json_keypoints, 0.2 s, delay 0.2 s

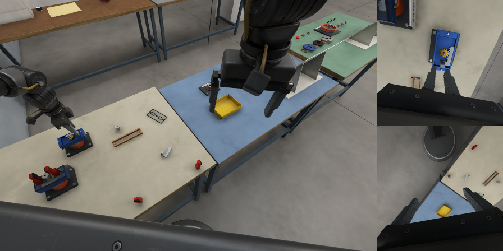R 379 -75 493, 0 0 -100, 0 100 0, 110. L 503 602 130, 0 0 -100, 80 60 1, 20. Camera 123 9 763, 59 7 -81, 12 -99 0
{"right": {"points": [379.4, -74.5, 613.1, 379.2, -139.5, 493.1, 379.2, -9.5, 493.1]}, "left": {"points": [502.2, 601.2, 250.1, 518.7, 613.7, 130.3, 486.6, 589.8, 130.0]}}

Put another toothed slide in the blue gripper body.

{"right": {"points": [379.3, -75.1, 613.1, 379.1, -140.0, 493.1, 379.2, -10.0, 493.2]}, "left": {"points": [496.3, 517.4, 258.0, 521.4, 521.1, 138.0, 471.1, 513.6, 138.0]}}
